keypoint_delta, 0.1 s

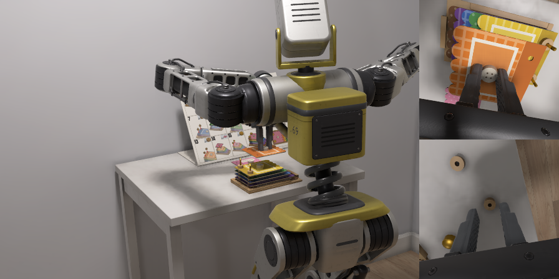R 366 608 1828, 0 100 0, 95 0 32, 29. L 146 537 1698, 0 100 0, -90 0 -43, 20. Base. Camera 653, -2 29 96, 100 5 0

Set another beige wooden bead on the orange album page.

L499500499518501508481501491 B500500500
